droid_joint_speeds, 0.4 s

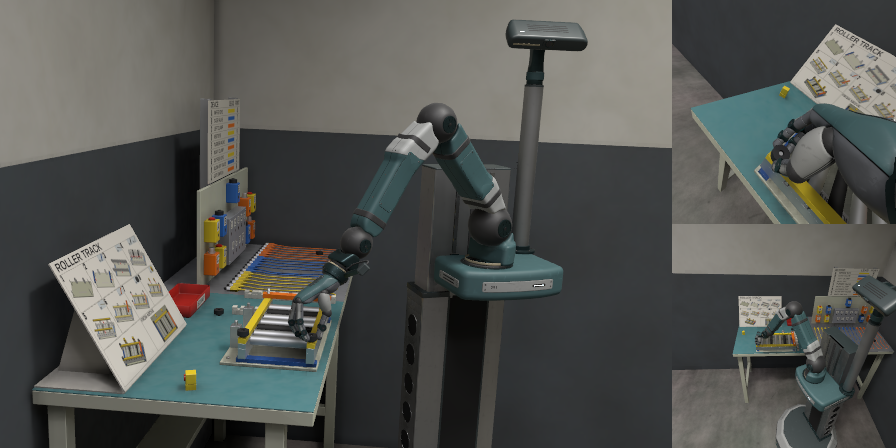R joints 74 32 115 -7 26, 247 -535 82, 28 -2 -96, -7 -100 0, 15, tips 9 31 123, 23 60 126, 2 62 124. Torso joints 645. Base. Camera 1680 -941 628, -94 30 -19, 29 96 4

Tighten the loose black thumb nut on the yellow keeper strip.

[0.00, 0.00, 0.00, 0.00, 0.00, 1.00, -0.013, -0.045, 0.030, 0.003, 0.026, 0.013, -0.005, 0.024, 0.013, 0.000, 0.000, 0.000, 0.000]
